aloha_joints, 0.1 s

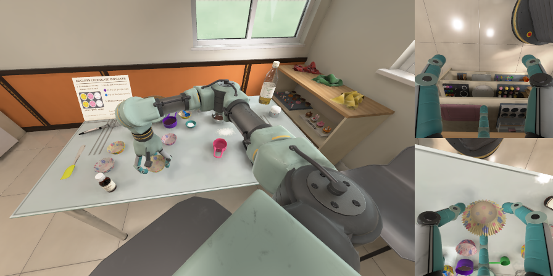R joints 87 30 -88 107 123 -111 75, 466 -105 87, 1 0 -100, 78 63 1, 76, tips 0 -46 147, 40 23 147, -40 23 147. L joints 93 133 -82 114 -132 125 -153, 67 622 140, 0 0 -100, -1 -100 0, 142, tips 0 82 147, 71 -41 147, -71 -41 147. Torso joints 271. Base. Head -40 45. Camera 86 -51 549, 54 -46 -70, -64 -77 0
[1.632, 2.314, -1.435, 1.992, -2.298, 2.177, -2.663, 1.00, 0.000, 0.082, 0.147, 0.071, -0.041, 0.147, -0.071, -0.041, 0.147, 1.515, 0.518, -1.532, 1.871, 2.148, -1.938, 1.302, 0.54, 0.000, -0.046, 0.147, 0.040, 0.023, 0.147, -0.040, 0.023, 0.147, 0.271, 0.000, 0.000, 0.000, -0.698, 0.781]

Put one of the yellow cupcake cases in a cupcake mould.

[1.631, 2.314, -1.435, 1.990, -2.298, 2.177, -2.664, 1.00, 0.000, 0.082, 0.147, 0.071, -0.041, 0.147, -0.071, -0.041, 0.147, 1.516, 0.697, -1.532, 1.999, 2.162, -1.944, 1.299, 0.52, 0.000, -0.046, 0.147, 0.039, 0.022, 0.147, -0.039, 0.022, 0.147, 0.271, 0.000, 0.000, 0.000, -0.697, 0.780]
